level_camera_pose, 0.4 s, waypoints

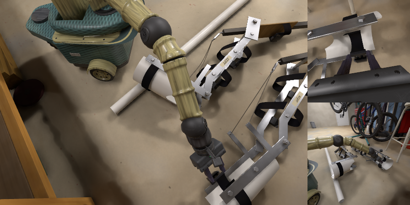R 146 742 70, 36 75 -56, -80 -6 -60, 45. Camera 871, -10 89 44, 99 11 0
R536686268536575444420494440045

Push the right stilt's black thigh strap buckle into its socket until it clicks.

R535691268537574444420494440030
